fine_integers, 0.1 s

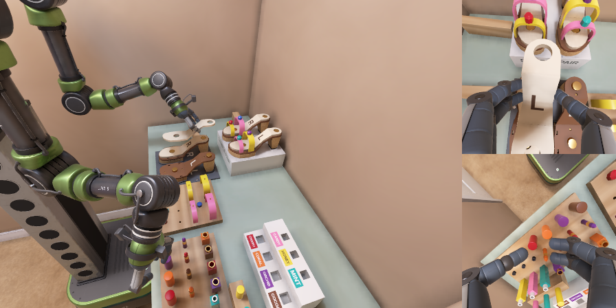R 302 -473 948, 0 1 -100, 58 81 0, 28, tips 0 -24 129, 12 22 130, -12 22 131. L 513 94 991, 57 -2 -82, -5 -100 -1, 43, tips 0 30 145, 12 -31 147, -12 -29 146. Base. Camera 389 -747 1539, 25 72 -64, 96 -29 5
30216,-47321,94824,-9617,-29858,-61,2845,0,-2360,12925,1151,2190,13034,-1152,2200,13060,51269,9439,99051,29895,-867,9393,4339,0,3023,14470,1152,-3103,14662,-1152,-2950,14642,0,0,0

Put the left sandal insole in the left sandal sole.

30216,-47317,94823,-9615,-29856,-67,2849,0,-2371,12880,1151,2231,13031,-1151,2190,13068,48819,2873,98420,30039,-461,9113,2862,0,1243,13981,1152,-1420,14274,-1152,-1552,14325,-11,-3,0
